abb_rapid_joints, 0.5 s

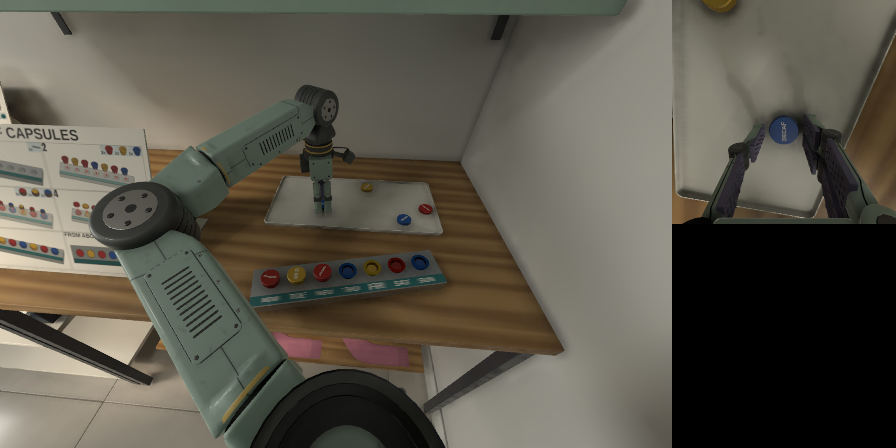R joints -58 102 81 92 77 98 41, 750 102 829, 0 0 -100, -97 -24 0, 47. Torso joints 514. Base. Head 6 45. Camera 237 9 1247, 71 8 -70, 11 -99 0
MoveAbsJ [-58.4,102.4,81.1,91.8,77.1,98.0,40.6], vmax, fine, tool0;
g_MoveTo 47.3;
Set_torso [514.1];
Set_base [0.0,0.0,0.0];
Set_head [6.0,44.5];

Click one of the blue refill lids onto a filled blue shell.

MoveAbsJ [-58.3,102.4,81.2,91.9,77.1,97.9,40.5], vmax, fine, tool0;
g_MoveTo 7.2;
